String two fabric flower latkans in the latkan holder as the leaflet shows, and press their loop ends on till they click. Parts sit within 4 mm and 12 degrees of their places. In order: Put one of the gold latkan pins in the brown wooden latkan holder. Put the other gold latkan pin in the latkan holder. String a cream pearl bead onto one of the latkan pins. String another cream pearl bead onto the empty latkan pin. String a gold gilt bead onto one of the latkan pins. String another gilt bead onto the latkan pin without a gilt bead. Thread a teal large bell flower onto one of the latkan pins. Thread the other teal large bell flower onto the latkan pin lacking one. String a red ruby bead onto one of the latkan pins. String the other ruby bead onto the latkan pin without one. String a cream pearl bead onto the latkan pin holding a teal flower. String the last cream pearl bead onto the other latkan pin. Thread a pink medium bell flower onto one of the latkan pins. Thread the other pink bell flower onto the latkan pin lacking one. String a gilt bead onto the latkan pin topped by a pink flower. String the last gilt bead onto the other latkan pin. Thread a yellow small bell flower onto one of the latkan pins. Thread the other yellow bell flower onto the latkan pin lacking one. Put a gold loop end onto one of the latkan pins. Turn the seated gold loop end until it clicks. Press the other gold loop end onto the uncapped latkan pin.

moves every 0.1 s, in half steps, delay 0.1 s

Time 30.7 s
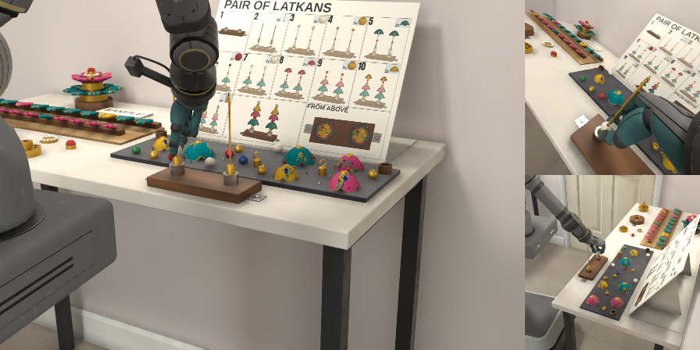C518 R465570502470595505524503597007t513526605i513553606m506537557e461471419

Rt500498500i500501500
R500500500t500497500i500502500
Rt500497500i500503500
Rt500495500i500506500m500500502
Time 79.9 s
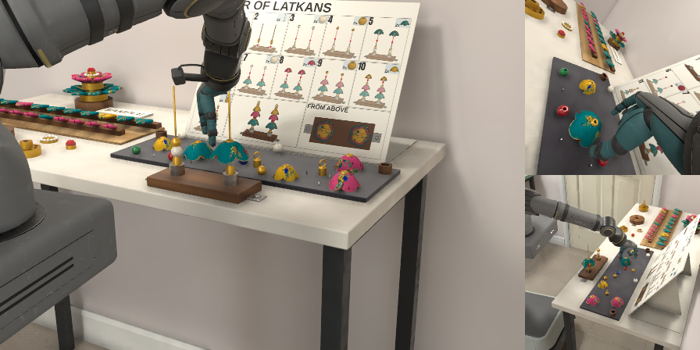C518 R475573535499600502474498597041t513502605i512576606m505536562e479502436

Re464452525
R502498499500500500500e462456526
Re461462524
Re459466525
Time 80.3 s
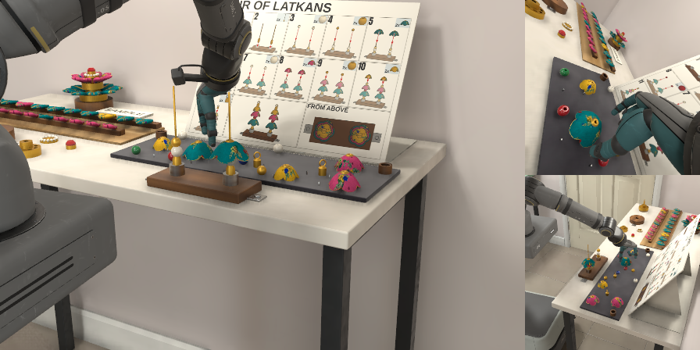C518 R475573535499600502474498596041t513502605i512576606m505536562e474494439

Re459470525
Re458472528
Re457474529
Re457478529
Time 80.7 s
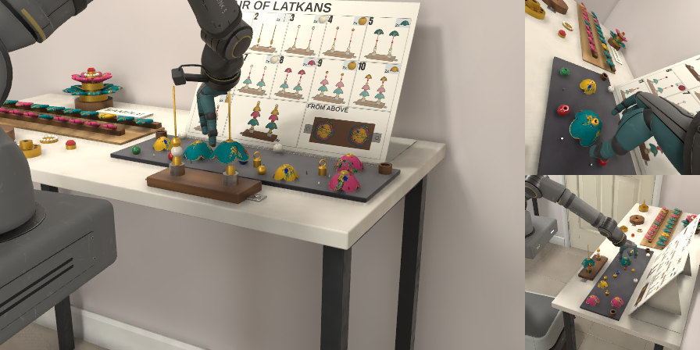C518 R475573535499600502474498596041t513502605i512576606m505536562e467489443

hold
hold
hold
hold
